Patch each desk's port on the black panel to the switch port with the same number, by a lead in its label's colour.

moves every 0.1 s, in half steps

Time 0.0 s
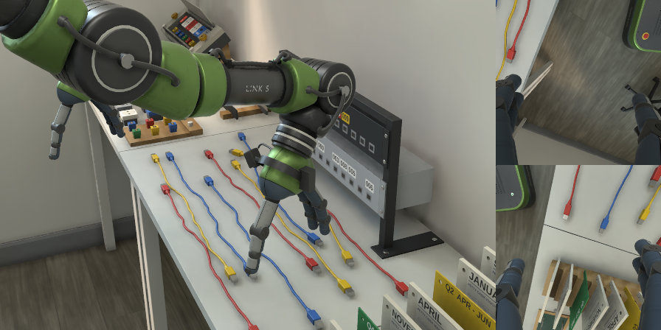C526 R511634463500600500570500571126t500425646i512574647m488574647e459548425 L416634564500600500430500429126t500575645i512426647m488426647e378534520

R497496497t500501500i500499500m500499500 L494494494t500499500i500501500m500501500
R497502497503500497500t500509500i500491500m500491500 L496496496503500497500t500491500i500509500m500509500e486534483
R497508497506500494500t500512500i500488500m500488500 L494496494506502494500t500488500i500512500m500512500e462582455
R493516496508500491500t500511500i500489500m500489500 L488498489510504493500t500489500i500511500m500511500e448604439
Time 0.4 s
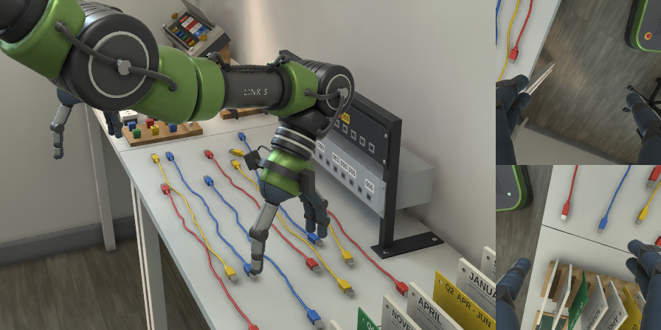C526 R511635463502600502570497571112t500435646i512564647m488564647e458549424 L416634564502600502429503429113t500566646i512436647m488436647e376540517

R493518496510500490500t500510499i500490499m500490499 L488494486513504490500t500489500i500511500m500511500
R491512495514498486500t500511500i500489500m500489500 L488496486517506486500t500489500i500511500m500511500
R490506493515494481500t500511500i500489500m500489500 L488498486525508480500t500489500i500511500m500511500
R486502489517488477500t500512500i500488500m500488500 L486500483529512475500t500489500i500511500m500511500
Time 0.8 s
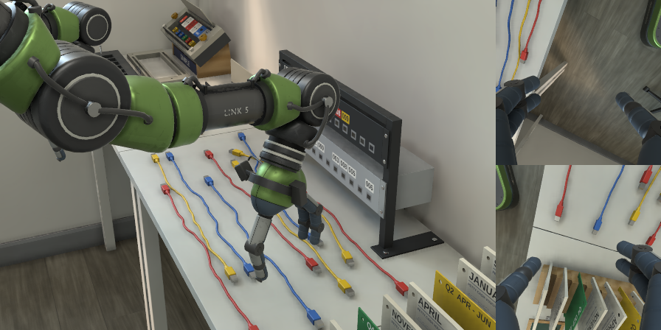C526 R510637463511599510568485572087t500447646i512551647m488551647e451558419 L415634562512598514427518434088t500553646i512448647m488448647e365558505

R480498486519484471500t500511500i500489500m500489500 L483498481532516475500t500489500i500511500m500511500
R471496481516478471500t500511500i500489500m500489500 L480496475532522478500t500489500i500511500m500511500
R464496477512472473500t500511500i500488500m500488500 L475496471529528484500t500489500i500511500m500511500
R458494474504466479500t500512500i500488500m500488500 L472496465527532492500t500489500i500512500m500512500
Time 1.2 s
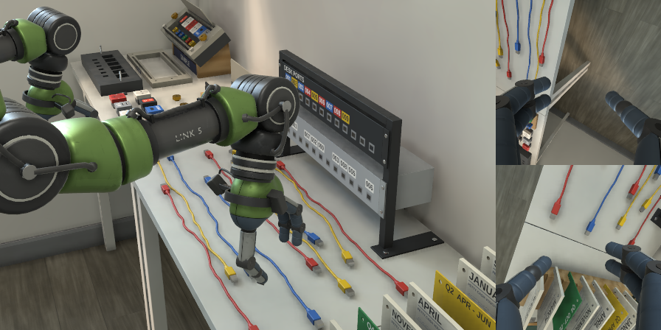C526 R505637460525594522553468579061t500460646i512538647m488538647e436570408 L411633558527592529422538450062t500540646i512461647m488461647e352570489

R454494473494462486500t500512500i500488500m500488500 L470496462521536501500t500488500i500512500m500512500
R451494473486460492500t500512500i500488500m500488500 L468498461514536511500t500488500i500512500m500512500
R450496471483460495500t500513500i500488500m500488500 L467498460506536520500t500487500i500513500m500513500
R447496468483460495500t500503499i500498499m500498499 L467498457503536523500t500496499i500502499m500502499
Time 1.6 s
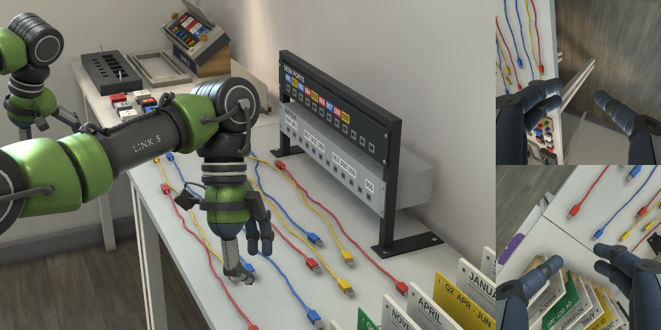C526 R497636455525595521530472591032t500475646i512524647m488524647e425575402 L406633551527592530411536472034t500526646i512475647m488475647e345575479

R446494467486458495500t500514496i500489497m500489497 L464496454503538523500t500486496i500511497m500511497
R444492466486458495500t500504500i500495500m500495500 L459496450505538521500t500495500i500505500m500505500
R443492464486460495500t500513496i500490498m500490498 L458494448506540520500t500487496i500510498m500510498
R441494463484460496500t500497501i500502501m500502501 L459496447507540518500t500503501i500498501m500498501
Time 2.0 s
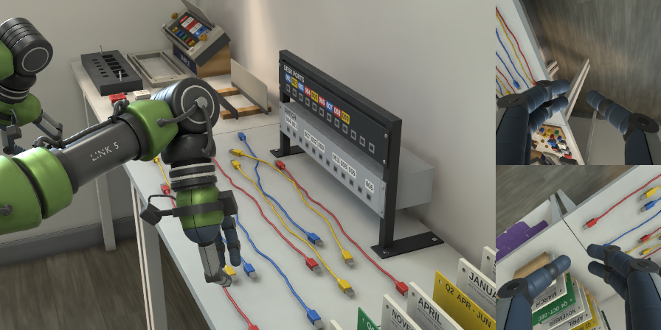C526 R488635450523595519507479597019t500482644i512518646m488518646e416578394 L400632543522594527404525493020t500518644i512481646m488481646e339577472

R438494463483460497500t500498501i500501501m500501501 L458496446507540518500t500495499i500504499m500504499
R437494462484458499500 L457498444505538518500t500505502i500499501m500499501
R434494462484458499500 L454496441503538520500i500500501m500500501
R431494459486458500500 L451496436502540518500
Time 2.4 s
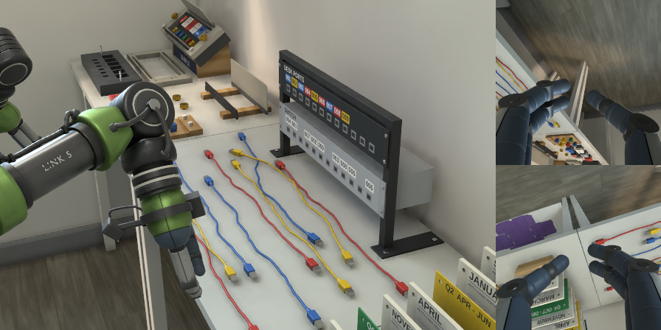C526 R476634442519597515478490597022t500480645i512520647m488520647e407579386 L391632532517595524403512521021t500519645i512481646m488481646e331579464

R430492457486460500500 L448496433502540518500
R430492457489458500500 L444496429500540517500
R431492459491458497500 L442496428497542517500
R436494460497456494500 L444496429499542513500
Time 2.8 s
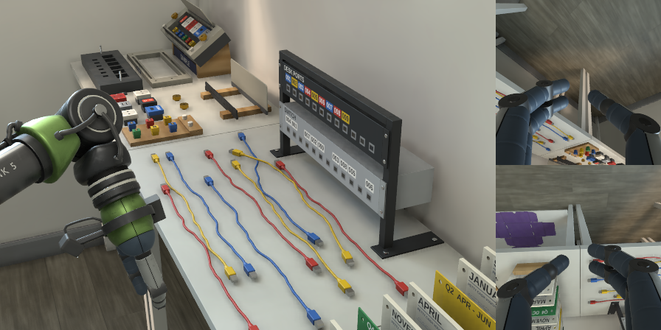C526 R463632434517598513453497588022t500480645i512520647m488520647e398579374 L381631519512597520411502545022t500520645i512481647m488481647e318579455

R437494462500456494500 L445494433500542508500
R440494462503456494500 L449496437501542501500
R441494463503458494500 L451496442504544499500
R441494463504458493500 L452496443504544496500
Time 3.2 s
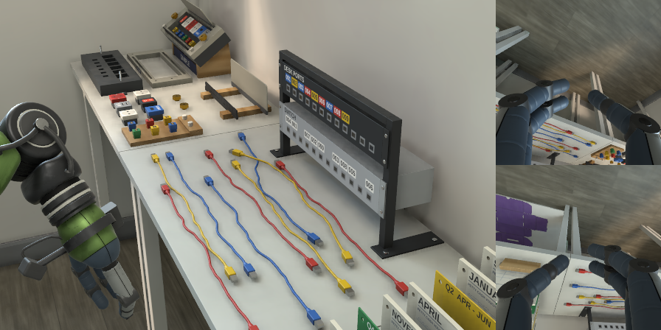C526 R453632428516597518431498573022t500480645i512520647m488520647e389575358 L372630508516597518426500567022t500520645i512481647m488481647e302576448

R441494463504458493500 L454496444506544494500
R441494463506456494500 L455496446504544493500
R443494464506456494500 L455498446504544493500
R443494464506456494500 L455498446503544494500
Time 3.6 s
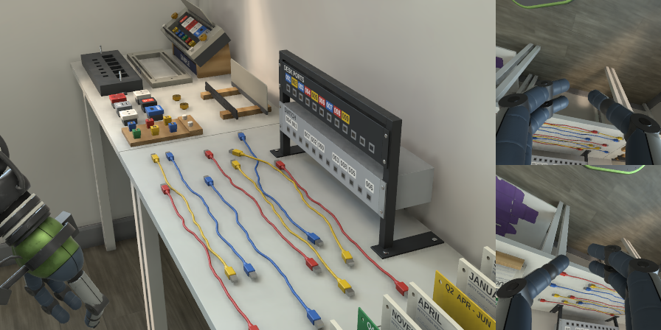C526 R442630421514596525414499551022t500480645i512520647m488520647e384567341 L364630498524596515447500585022t500520645i512481647m488481647e284568442

R443494464506456497500 L455498446503542494500
R448496467506462497500 L461498451503538494500
R457496473506468497500 L467498460503532494500
R473498482503478497500 L478498474501522496500
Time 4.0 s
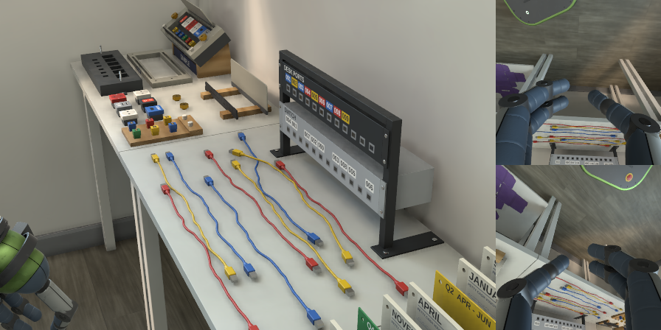C526 R433630415510595531405500530022t500480645i512520647m488520647e384558326 L358629489530595511468500595022t500520645i512481647m488481647e268558441

hold
hold
hold
hold
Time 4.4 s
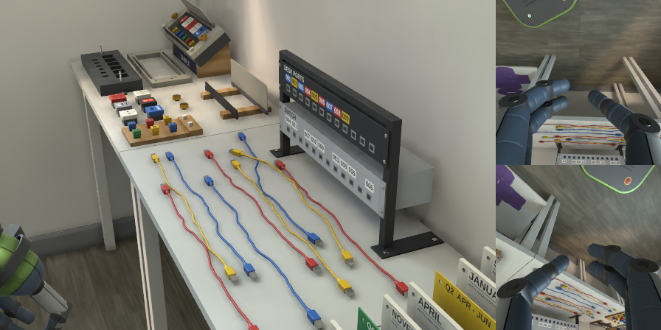C526 R432630415509595531404500527022t500480645i512520647m488520647e384556323 L357629488531595510471500596022t500520645i512481647m488481647e265555441

hold
B502501499
B507504497
B514508494
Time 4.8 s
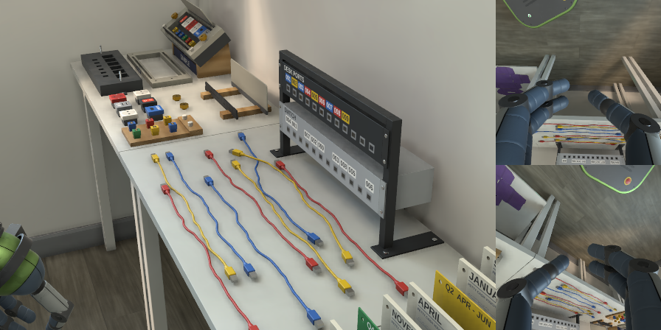C526 R432630415509595531404500528022t500480645i512520647m488520647e384556324 L357629489531595510471500596022t500520645i512481647m488481647e266555442

B520511491
B526515488
B533518485
B538521483
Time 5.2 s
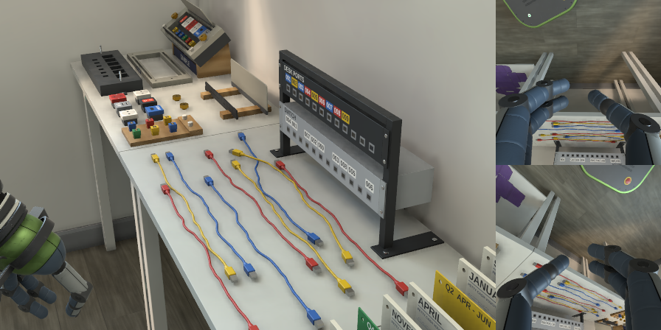C526 R437630427511595531405500532022t500480645i512520647m488520647e385556336 L365629503532595508475500597022t500520645i512481647m488481647e271556457

B543523480
B547526478
B552528476
B555530475
